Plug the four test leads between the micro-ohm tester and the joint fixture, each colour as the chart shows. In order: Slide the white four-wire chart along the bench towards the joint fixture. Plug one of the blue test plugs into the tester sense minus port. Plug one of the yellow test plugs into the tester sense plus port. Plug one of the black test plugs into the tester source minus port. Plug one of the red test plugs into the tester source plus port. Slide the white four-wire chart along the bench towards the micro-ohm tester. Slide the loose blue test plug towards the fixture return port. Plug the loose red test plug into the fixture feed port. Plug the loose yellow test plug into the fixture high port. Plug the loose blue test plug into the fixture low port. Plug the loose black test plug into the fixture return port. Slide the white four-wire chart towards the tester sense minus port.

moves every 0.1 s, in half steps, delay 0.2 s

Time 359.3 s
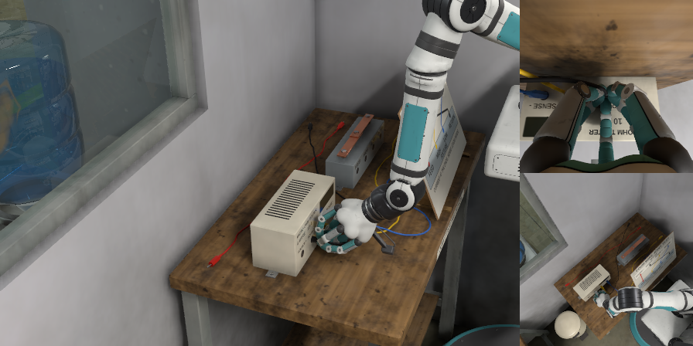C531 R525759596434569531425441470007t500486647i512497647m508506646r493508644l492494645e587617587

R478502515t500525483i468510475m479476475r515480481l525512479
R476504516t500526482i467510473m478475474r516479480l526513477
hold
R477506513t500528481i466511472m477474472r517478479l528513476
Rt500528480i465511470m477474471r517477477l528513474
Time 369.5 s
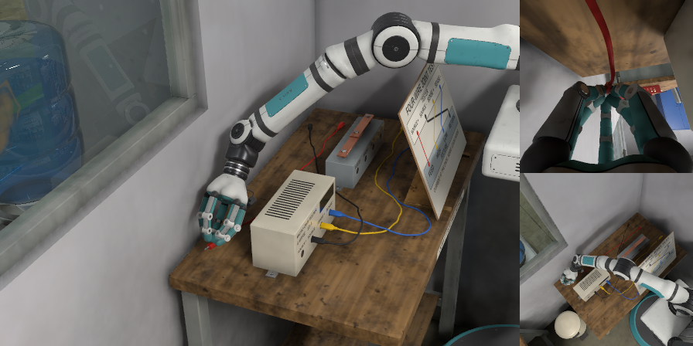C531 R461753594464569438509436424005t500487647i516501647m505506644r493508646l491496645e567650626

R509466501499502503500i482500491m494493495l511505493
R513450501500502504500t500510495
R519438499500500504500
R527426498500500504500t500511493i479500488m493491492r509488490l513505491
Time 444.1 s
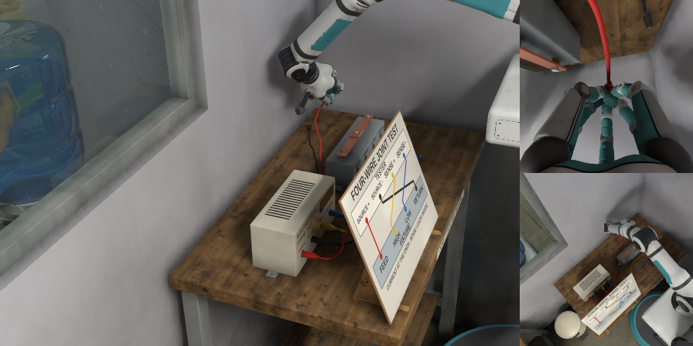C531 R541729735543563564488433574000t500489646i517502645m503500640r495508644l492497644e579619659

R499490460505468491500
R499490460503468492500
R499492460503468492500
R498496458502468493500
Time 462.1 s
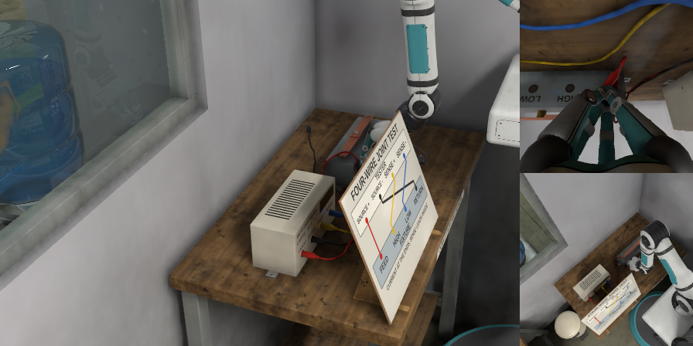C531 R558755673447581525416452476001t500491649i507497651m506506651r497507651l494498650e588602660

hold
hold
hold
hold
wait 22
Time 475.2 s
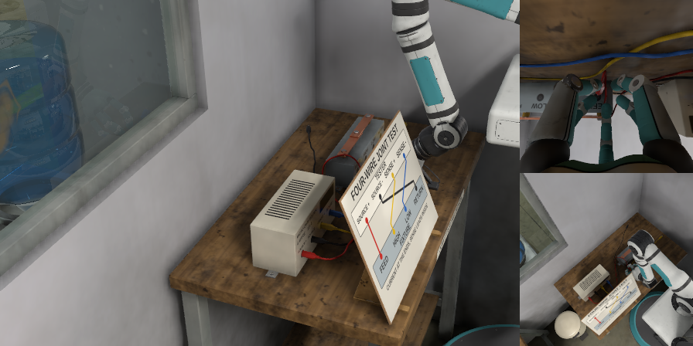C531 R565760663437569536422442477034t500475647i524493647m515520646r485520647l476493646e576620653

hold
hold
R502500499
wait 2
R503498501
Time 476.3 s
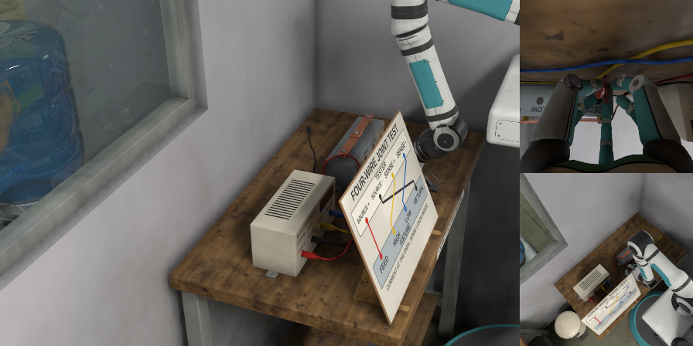C531 R564761664437569536422442477034t500475647i524493647m515520646r485520647l476493646e577621655

R489500517
R490496513t500502500i498500500m500499500r501499500l501500500
Rt500505500i495501500m498497500r503496500l504501500
R501498502t500506500r503496500
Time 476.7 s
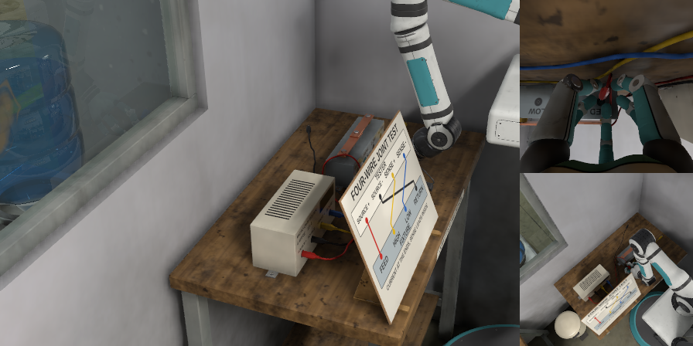C531 R562762667438569536422442477033t500476647i524493647m515520646r486520647l476493646e578620656

R504502500t500506500i495502500m497497500r503496500l504501500
Rt500506500i494502500m497496500r503495500l505501500
R506502498t500506500i495502500r503496500
R506502498t500506500i494502500m497496500r503495500l505502500
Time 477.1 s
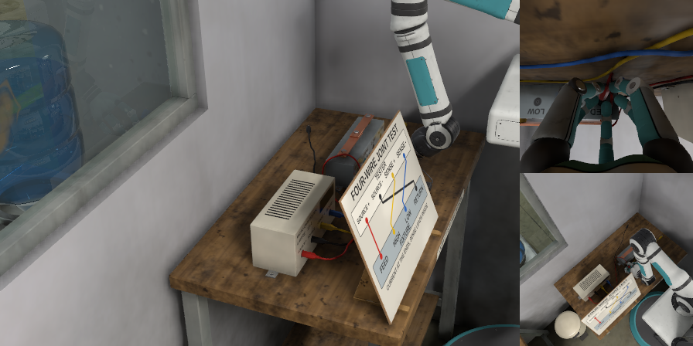C531 R562762668438569536422442477023t500482647i519494647m513517646r488516647l480494646e578620657

R506502498t500501499i494502499m497496500r503495499l505502500
R504502500i493501499m497496500r504495499l505502500
R504502500i493501499m497496500r504495500l505502500
R504502499i494501499m497496500r503496500l505502500
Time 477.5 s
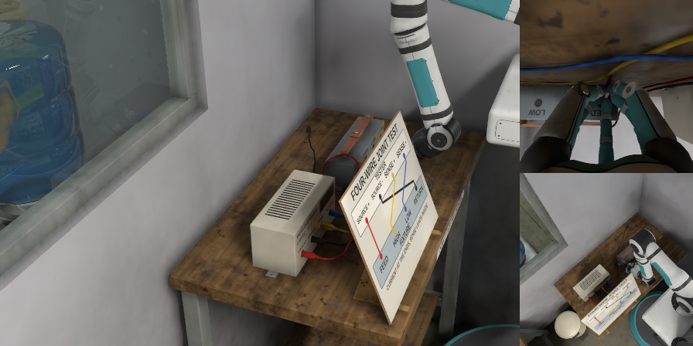C531 R562762667438569536422442477013t500486647i514497647m509513647r492511647l486495647e577621657

Ri493502501m497495499r503495500l506502499
R504500500i493502501m496495499r504494501l507503500
Rm496494500l508503502
Ri495502499m495493501l502502498
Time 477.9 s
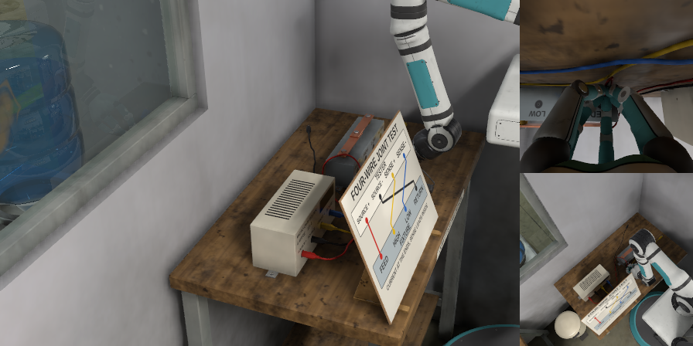C531 R563763667438569536422442477009t500485646i508497649m508510648r494508648l489496648e577622657

R504496499t500502499i493503497m494491498r505493496l509504495
R507494497t500509496i484506492m490487489r511485491l517507490
R514492497t500503500i495503498m494493497r504494497l507504499
R519490499t500504500i494504497m493492496r505494497l508505498
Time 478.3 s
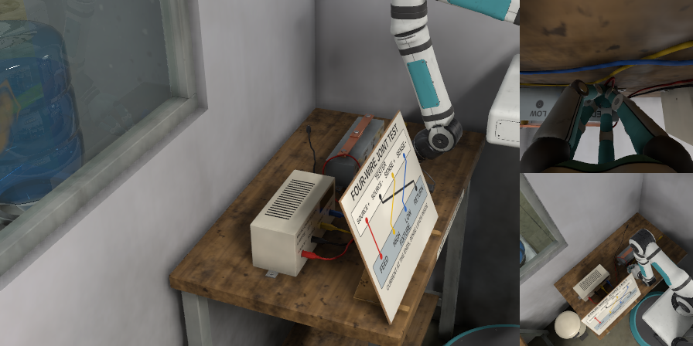C531 R563763667438569536422442477007t500485646i506496650m507509651r495507650l491495649e577622657

R522490500t500505500m492491497
R522490500t500507499l509505496
R515494500t500508499i497502499m494493497r503495498l505503498
Rt500509499
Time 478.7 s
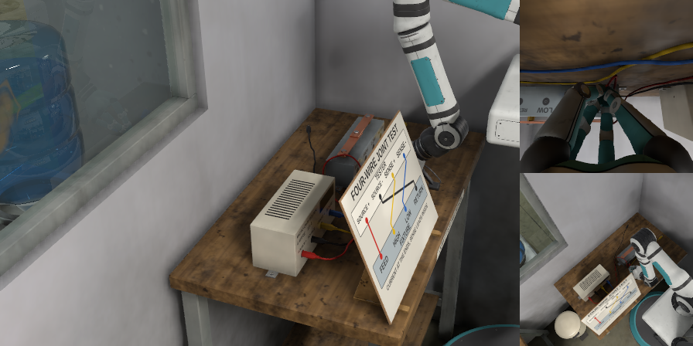C531 R567761666438569536422442477007t500487648i505497650m508509652r495507651l492496651e578621658

Rt500506496i493503496m492489494r506491495l510504495
R503498501t500507495i492503496m491488494r507490495
Rt500507495m492489494
Ri492504496m492489494r507491495l510505495
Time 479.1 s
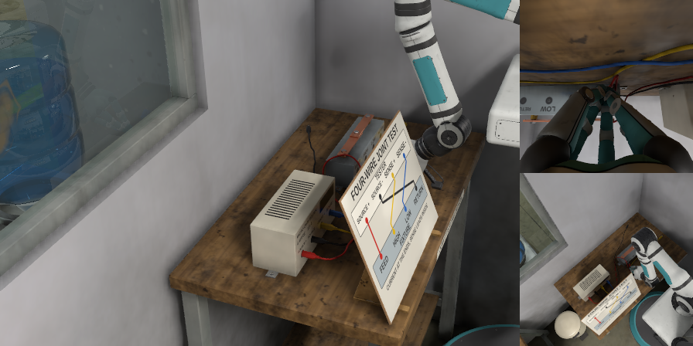C531 R568761666438569536422442477005t500488649i505498650m507509652r496507651l491496651e579621659

hold
Rt500502497i498502499m495493496r504495497l504503497
R500498500500498500500t500490499i511498501m504504498r497506499l490498499
R499498498t500483500i521495498m509511496r491514498l481495496
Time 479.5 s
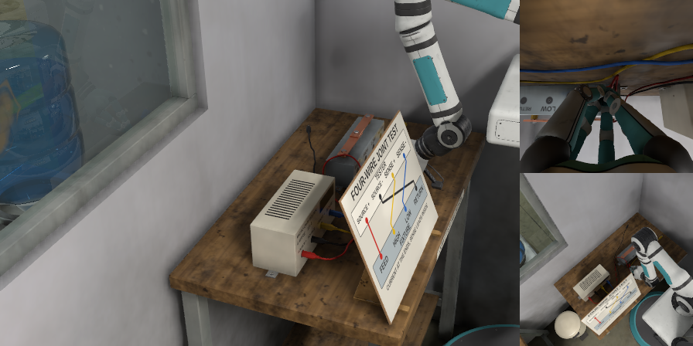C531 R568761666438569536422442477006t500488648i505498650m508510652r496508651l491496651e579621659

R497498497t500485499i521495497m508510494r490516497l478495498
R495496498t500490499i518495498m509512497r488517499l485496497
R495496498i509497499m505508499r494508498
R495496498t500499500m503505500
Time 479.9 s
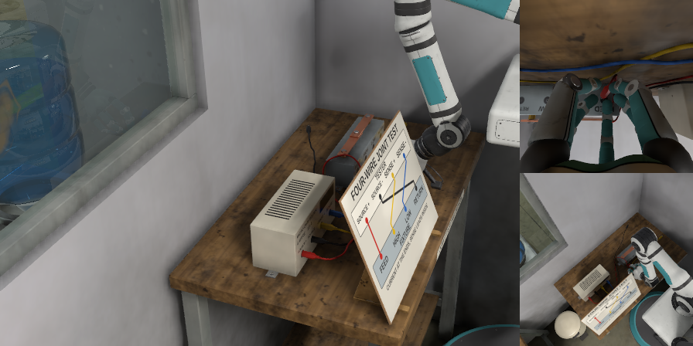C531 R567760666437569535422442476032t500472647i521494647m514517647r489518648l475492648e579620659

R495494498i501499499m500502499r499500498
R496494500
R496494500i501499500r499500500l501500500
R496494501t500501500i501499500r499500500
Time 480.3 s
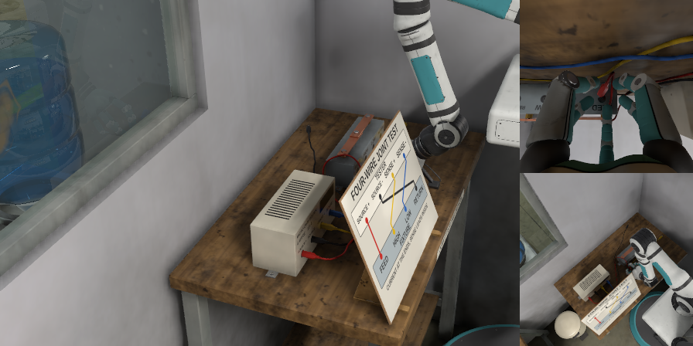C531 R566760665437569536422442476042t500470647i527492647m518523647r485524647l471491646e578619657

R498496501r499500500
R497498503
R493502505
R491508506
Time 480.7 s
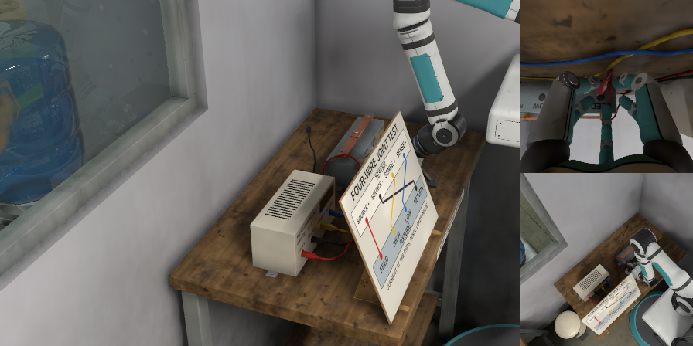C531 R564759666437569536422442477042t500471647i528491646m517524646r483524646l472491646e578618656

R491512506
R491512506
R491512506
R491512506
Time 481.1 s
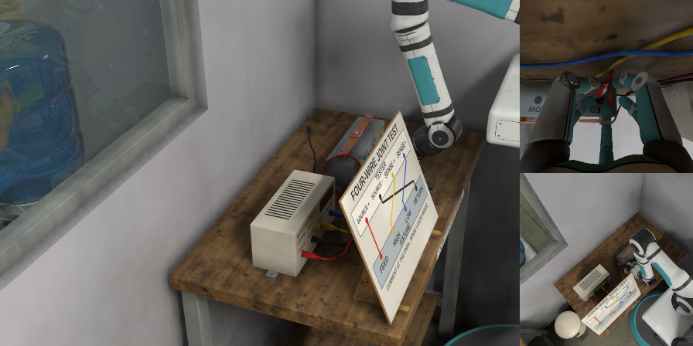C531 R562761667437569536422442477042t500471647i528491646m517524646r483524647l472491646e578619656

R495510504t500502500i499500500r500499500l501500500
R499506503t500505500i496501500m497497500r502496500l504501500
R503502501t500505500
R504502500t500505500i495501500m497497500r503496500l505501500
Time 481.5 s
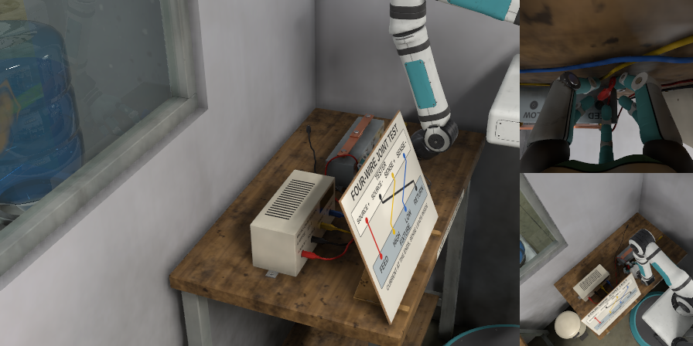C531 R561764667437569536422442476041t500472647i527491646m517524646r483523646l473491646e577622657

R506502500t500505500i495501500m498496500r503496500l505501500
R506502500t500505500i495501500m498496500r503496500l505501500
Rt500505500i495502500m498496500r503496500l505502500
R504502500t500506500i495502500m497496500r503496500l505502500
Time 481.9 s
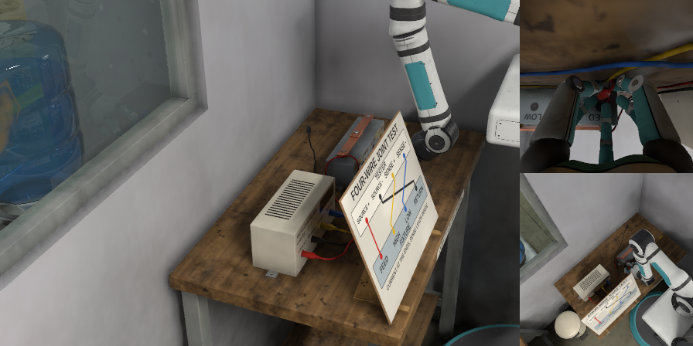C531 R561765667437569536422442477028t500479647i522493647m514519646r487518647l479493647e577623657

R506502500t500506500i495502500m497496500r503496500l505502500
R506502500t500506500i494501500m497496500r503496500l505502500
R506502500t500506499i494501499m497496500r503496500l505502500
R504502500t500506499i493501499m497496500r503496500l503501500
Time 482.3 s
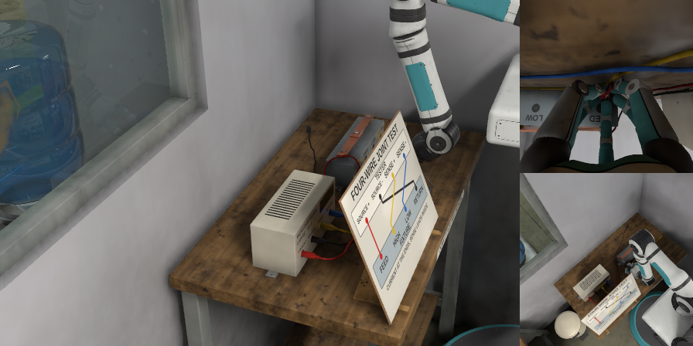C531 R562765667437569536422442477018t500485647i518495647m511515647r490514647l483495647e577624657

R504502500t500501499i493501499m497496500r501499499l500500499
R504502500i493501499m497496500
Rm497496500
Ri497499499m497495500
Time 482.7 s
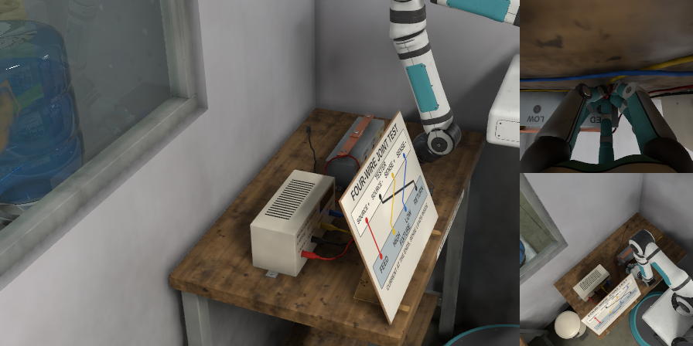C531 R563766667437569536422442477011t500488647i515497648m508511647r491512647l485496647e577624658

Ri498499498m496494500
R504496500m496493501
R506490500m495492499
R510486498t500506496i487502493m493489491r505493495l509503495
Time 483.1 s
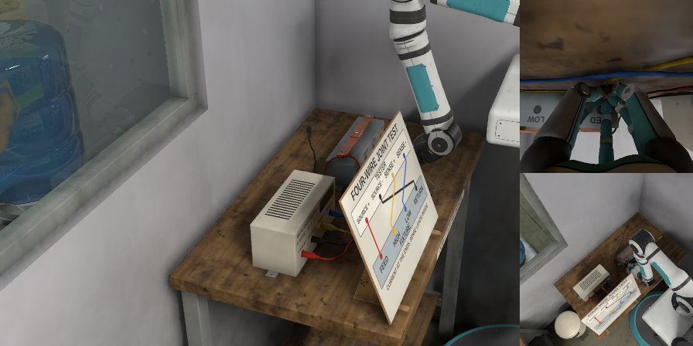C531 R563766667437569536422442477008t500488646i514497648m505508649r491512646l484495647e577625658

R514484499t500515491i477506486m486481481r512484488l519506488
R519482499t500522486i469509477m481474471r517477480l528509480
R523482499t500516490i477506484m485479480r511486488l519506487
R522488500t500513492i480505487m486480483r510488490l515505490
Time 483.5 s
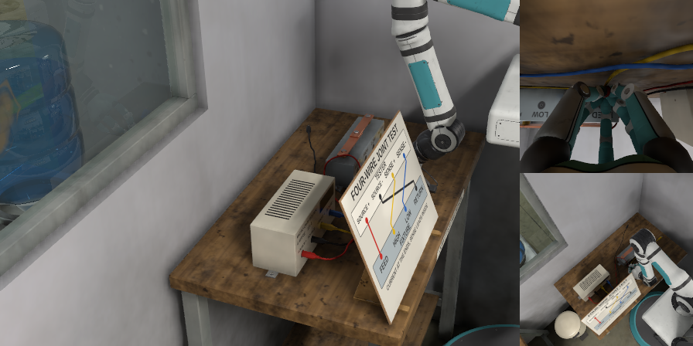C531 R565763667437569536422442477003t500489646i510498646m504506648r493508644l489496644e578623658

R515492500
R509496501t500513492i480505486m487479482l513506491
hold
Rt500514491i479505485m486478481r511488489l514507490
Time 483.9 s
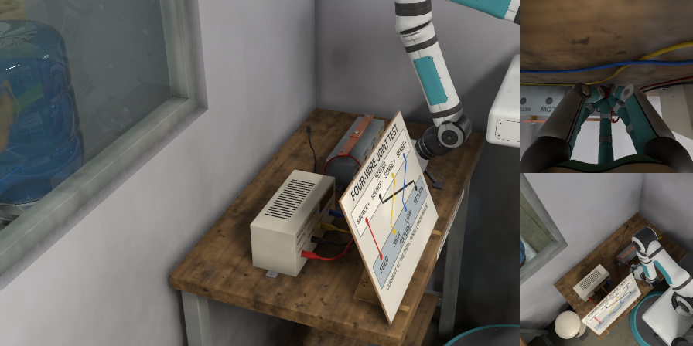C531 R569761666437569536422442477002t500490645i509499645m503507648r494506643l492495643e579621660

hold
R504498500
R510496505500504500500l514506490
R520492512499510498500
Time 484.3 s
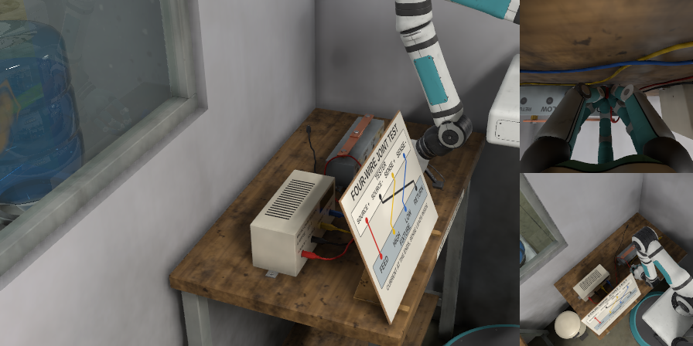C531 R569761666437569536422442477001t500490645i509499645m502507648r493505643l492496643e579621661

R530488516499514498500t500514491i478505485m486477481l515507489
R537486522500516500500i478505484m486477480r512488488
R543484528500520500500t500515490i478505484m485476479l516507488
R549484532500522500500i477505484r513488488l516508488
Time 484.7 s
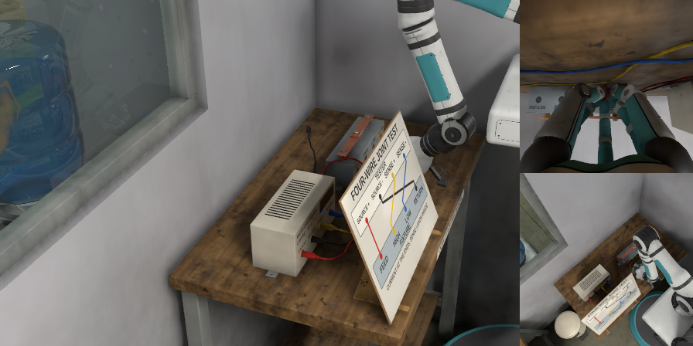C531 R574759669441570540420443483001t500490645i509500645m503507648r493505643l492495643e580620661

R554486535500522500500i477505483r513487487l517508487
R557492536500522500500t500516489m485475478
R558496539500520500500i476505482
R560500539500518500500t500517489m484474477r514486486l518508486
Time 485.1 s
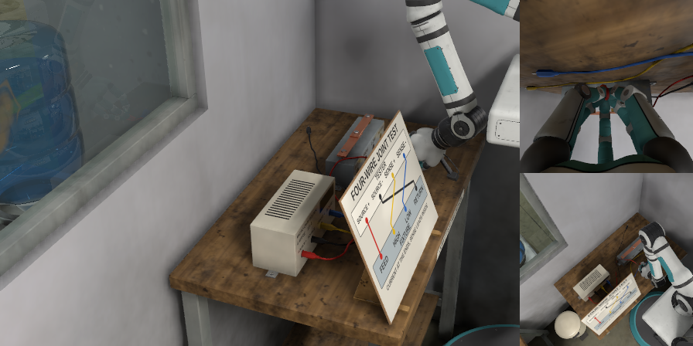C531 R584756676448570549418442496001t500490645i508500645m503507648r493505643l492495643e585618668

R558502539500518500500
R557502540500520500500
R557504540500520500500i475506481m484474476
R556508538502518499500t500517488m483473476r514485485l519509485
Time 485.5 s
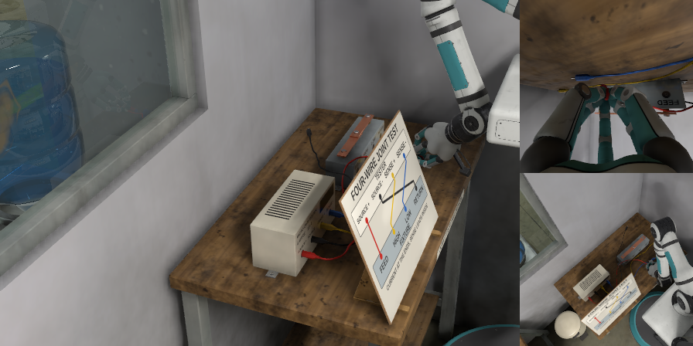C531 R597756685456570555419443508001t500490645i508500645m502507648r493505643l492495643e595620680

R552514535502514499500t500518488
R544520530501512502500i474506480m483473475r515485484
R533524524501508502500
R523526515502504499500
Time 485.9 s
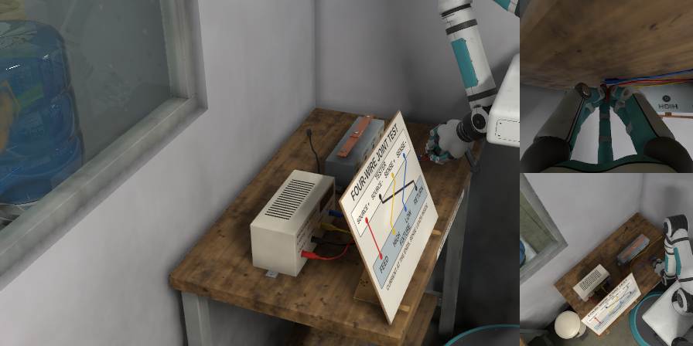C531 R610760694463570561420442518001t500491645i508501645m502507648r493504643l492495643e612624694

R514522509
R509516507
R506510504
R503506501
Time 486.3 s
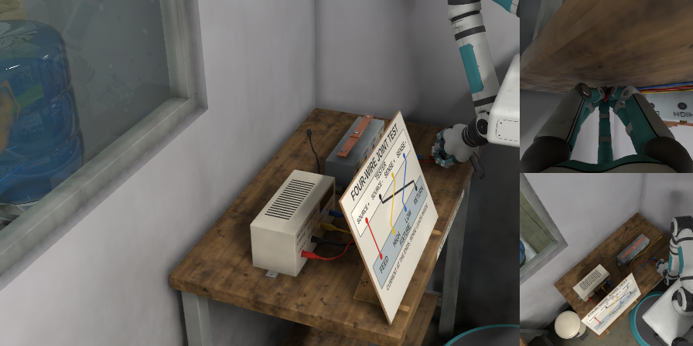C531 R613764696464569563421442519002t500490645i508500645m501508648r492505642l492494643e617629698

Rt500519487m484471475l520511484
hold
Rm484472475r516484485
Rt500511491i483503487m490480483r511490491l513508489
R501500502t500495498i502497497m503499495r500505500l496502499
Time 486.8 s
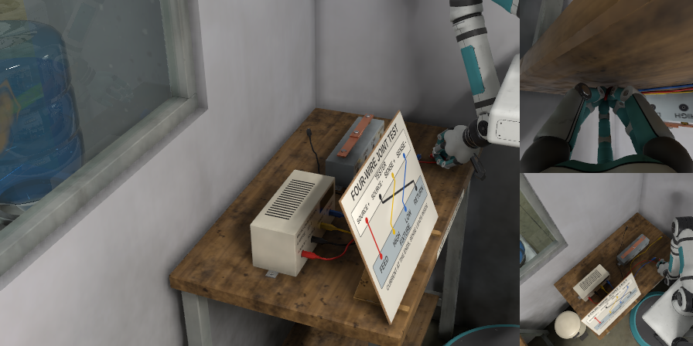C531 R614765697464569563421442519003t500490646i508500645m501508648r491505642l492494643e618631699

Rt500486500i517492501m515515501r492516504l483498503
R500498500t500483501i520491502m516517501r490520505l480497504
R498494501498500501500t500483502i521492503m512513501r492516505l483497504
R498492501t500492501i512496502l492498501
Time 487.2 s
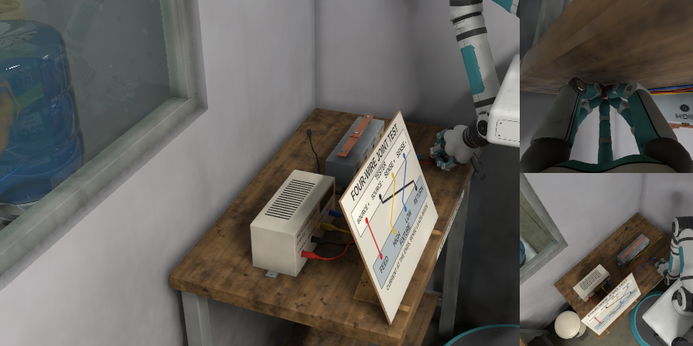C531 R614765697464569563421442519019t500481645i515496644m508514646r488512644l484494644e618630699

R500494500t500496501i509497502
R500494500t500498501i507497502r500501500
R498492501t500499501i506497502
R499492503t500501500i505498502
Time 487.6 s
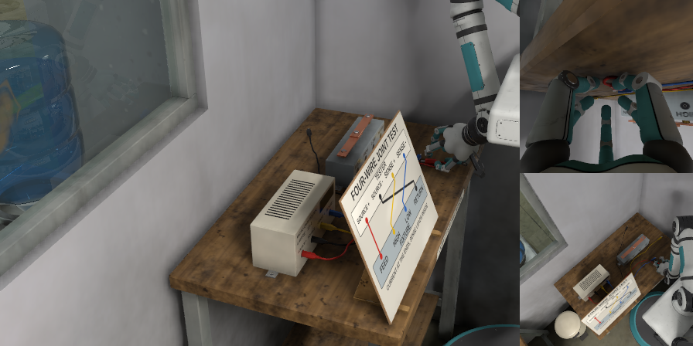C531 R614764697464570562421442520042t500470646i527491645m516523647r483523647l472491646e618628698

R499490503i504499502
R501488502i502500502
R499482503i498501500l501500500
R499476503i496502499
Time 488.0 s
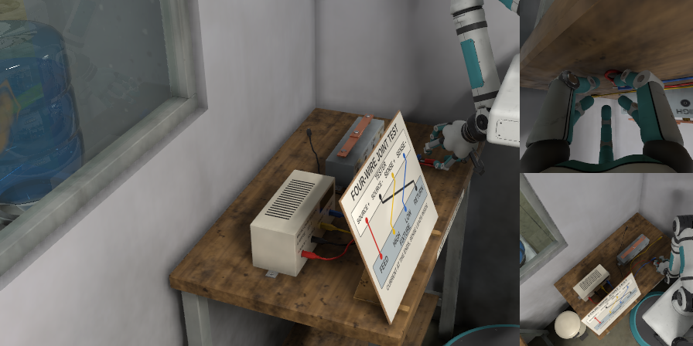C531 R613762698464570562421442519042t500470647i532489647m517523647r483523647l472491646e618626698

R501472502i495502498
R501470502i497501499
R500472500
R499478498
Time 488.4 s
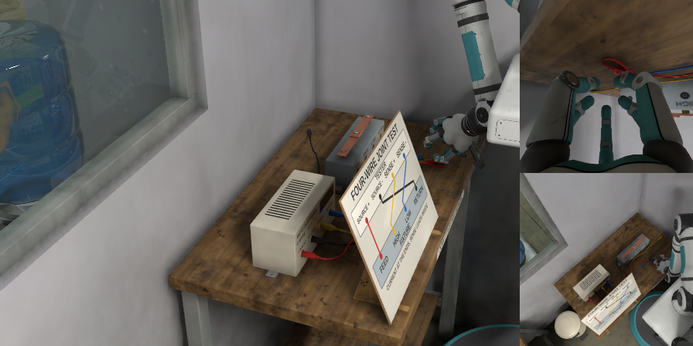C531 R613757699464570562421442520042t500471646i529491647m517523647r483523647l473491646e619620696

R500484500
R502490499
hold
hold
